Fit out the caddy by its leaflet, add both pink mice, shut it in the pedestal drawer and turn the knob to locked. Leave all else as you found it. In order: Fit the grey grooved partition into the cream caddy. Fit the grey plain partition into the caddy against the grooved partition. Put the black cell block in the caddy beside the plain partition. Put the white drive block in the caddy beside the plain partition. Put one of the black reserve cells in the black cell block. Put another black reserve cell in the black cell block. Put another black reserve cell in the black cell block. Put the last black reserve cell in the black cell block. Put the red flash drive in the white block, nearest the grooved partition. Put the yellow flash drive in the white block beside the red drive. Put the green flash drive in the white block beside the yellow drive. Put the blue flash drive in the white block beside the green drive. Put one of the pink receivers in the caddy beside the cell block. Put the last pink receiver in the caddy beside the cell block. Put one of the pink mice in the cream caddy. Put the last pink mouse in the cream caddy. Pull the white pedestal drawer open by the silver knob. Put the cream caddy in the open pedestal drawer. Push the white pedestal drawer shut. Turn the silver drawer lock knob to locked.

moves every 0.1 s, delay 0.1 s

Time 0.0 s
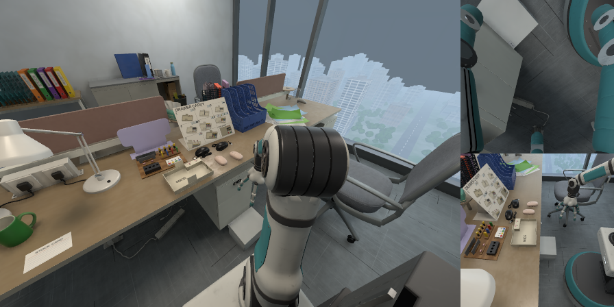C537 R536655378500600500415500447158t500410647i585472647m553573647r447573647l415472647e528538293

hold
R500498500
R500493500e500494500
R500487499e500487500
R501482499e500481500
R501477500e500479499
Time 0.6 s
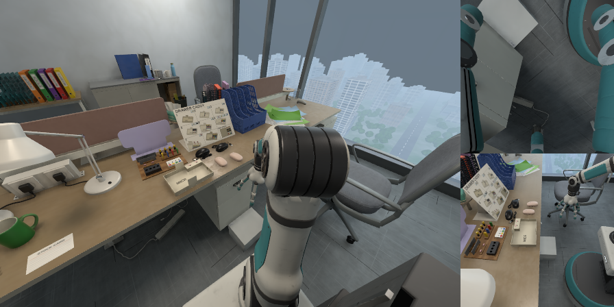C537 R535655378500600500415500447158t500410647i585472647m553573647r447573647l415472647e528539293

R500474500e500479498
R500475499e500479498
R500478499e500479499
R501479500e500480500
R501481500e500481501
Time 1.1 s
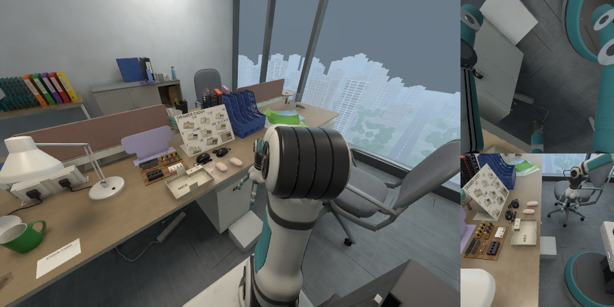C537 R535653378500600500415500448158t500410647i585472647m553573647r447573647l415472647e528539292

R500481500e500481501
R500480499e500480500
R500479499e500480500
R501480500e500480500
R501480500e500480501
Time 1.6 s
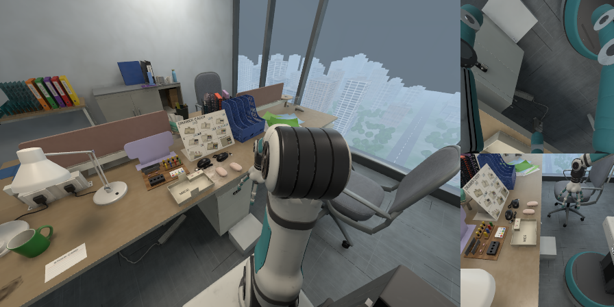C537 R535653378500600500415500448158t500410647i585472647m553573647r447573647l415472647e528539292

R500480500e500479501
R500479499e500479500
R500479499e500480500
R501481500e500480501
R501486500e500480504
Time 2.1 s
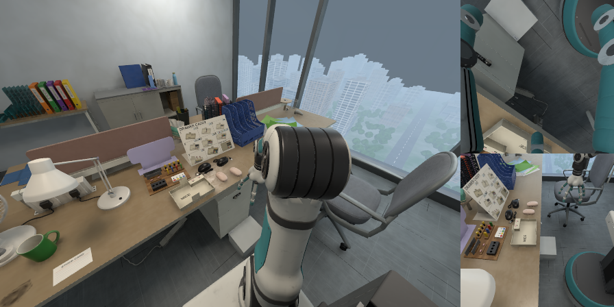C537 R536654378500600500415500448158t500410647i585472647m553573647r447573647l415472647e528538292

R500492500e500487503
hold
R500499499
hold
hold
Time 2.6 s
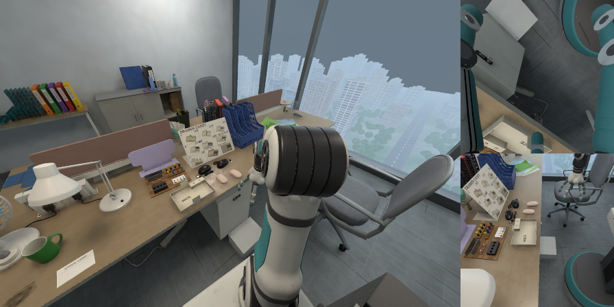C537 R535655378500600500415500448158t500410647i585472647m553573647r447573647l415472647e528538293

hold
Ri501500499l499500499
Ri508498496l492498496
Ri516495491l484495491
Ri520493489l480493489
Ri518494488l482494488
Ri513496490l487496490
Ri505498495l495498495
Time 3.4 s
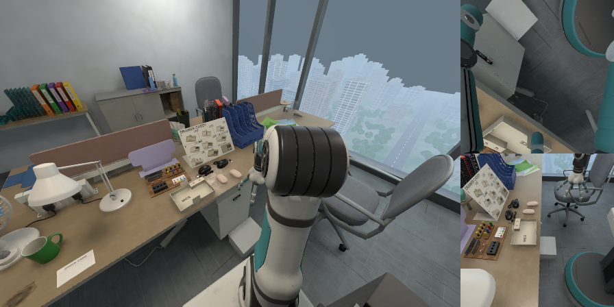C537 R535655378500600500415500448158t500410647i608465634m553573647r447573647l392465634e528538293

hold
Ri503499498l496499496
Rt500502500i504499496m499499500r501499500l497499497
Rt500504501m492489504r508489504l497499497
Rt500521506m492489504r508489504
Rt500521506m492489504r508489504
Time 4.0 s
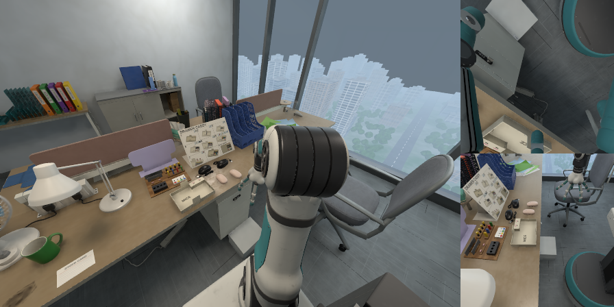C537 R535655378500600500415500448153t500413647i611464631m549568649r451568649l393465634e528538293

Rt500521505m492489503r508489503
Rt500522502m492489502r508489502
Rt500522501m492489502r508489502
Rt500522500m492489501r508489501
Rt500521498m492489501r508489501
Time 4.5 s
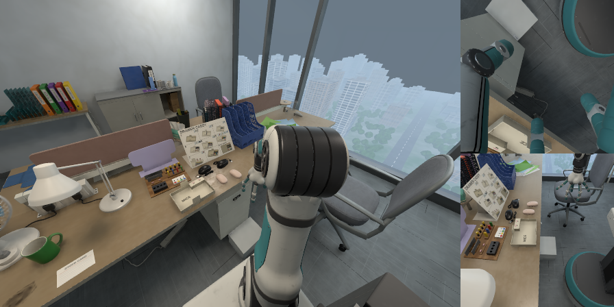C537 R535655378500600500415500448103t500450654i612464630m537552653r463552653l393465634e528538293

Rt500522496m492489500r508489500
Rt500522494m492489499r508489499
Rt500517495m492489499r508489499
Rm492489498r508489498
Rm493490498r507490498
